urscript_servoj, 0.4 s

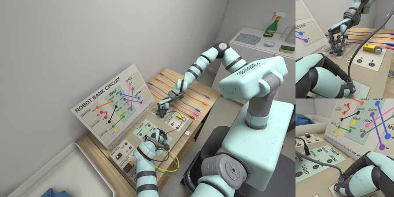R joints 130 46 -107 109 86 -11 90, 486 114 897, -37 58 -73, 85 53 -1, 0, tips 14 32 104, 13 49 105, 5 38 52. L joints 131 116 -118 135 -54 46 162, 391 210 899, -35 -50 -79, -81 58 -1, 0, tips 13 -32 104, 14 -50 106, 6 -38 52. Torso joints 106. Base. Camera 221 446 1568, 48 -43 -77, -74 -67 -9
servoj([2.2726, 0.8073, -1.8664, 1.9037, 1.4988, -0.1933, 1.5665]) # right
rq_move(255) # right
set_thumb([0.014, 0.032, 0.104]) # right
set_index([0.013, 0.049, 0.105]) # right
set_middle([0.005, 0.038, 0.052]) # right
servoj([2.2899, 2.0189, -2.0623, 2.3540, -0.9351, 0.7950, 2.8336]) # left
rq_move(255) # left
set_thumb([0.013, -0.032, 0.104]) # left
set_index([0.014, -0.050, 0.106]) # left
set_middle([0.006, -0.038, 0.052]) # left
set_torso([0.106])
set_base([0.000, 0.000, 0.0000])

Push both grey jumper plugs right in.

servoj([2.2796, 0.8061, -1.8745, 1.8873, 1.6423, -0.1790, 1.4012]) # right
set_thumb([0.014, 0.041, 0.100]) # right
set_index([0.015, 0.038, 0.101]) # right
servoj([2.2865, 2.0362, -2.0524, 2.3716, -0.9620, 0.7750, 2.8854]) # left
set_thumb([0.015, -0.042, 0.100]) # left
set_index([0.015, -0.039, 0.102]) # left
set_torso([0.103])
set_base([0.000, 0.000, -0.0003])
